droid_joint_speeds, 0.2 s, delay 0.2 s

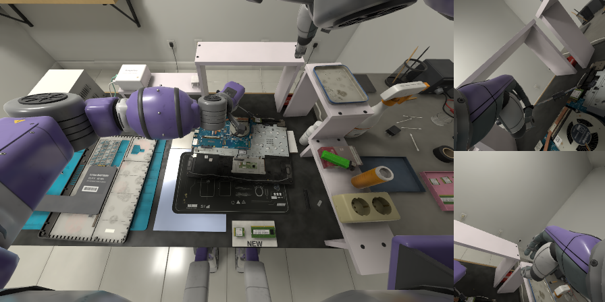R joints 152 40 -105 138 57 -105 114, 477 -145 344, 36 -16 -92, 85 -36 40, 26, tips 15 26 125, 24 67 125, 6 67 125, -10 40 66. L joints 94 27 -94 103 2 -59 73, 576 -31 80, 44 -2 -90, -80 45 -40, 0, tips 17 -37 105, 19 -53 108, 7 -44 63, -10 -42 56. Torso joints 383. Base. Head 0 63. Camera 164 0 502, 46 0 -89, 0 -100 0

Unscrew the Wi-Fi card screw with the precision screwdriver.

[-0.05, -0.38, -0.12, -0.64, 0.51, -0.12, 0.13, 0.73, 0.000, 0.000, 0.000, 0.000, 0.000, 0.000, 0.000, 0.000, 0.000, 0.000, 0.000, 0.000, -0.01, -0.14, -0.37, 0.07, -1.04, -0.33, -0.22, 1.00, 0.000, 0.000, 0.000, 0.000, 0.000, 0.000, 0.000, 0.000, 0.000, 0.000, 0.000, 0.000, 0.001, 0.000, 0.000, 0.00, 0.00, 0.00]
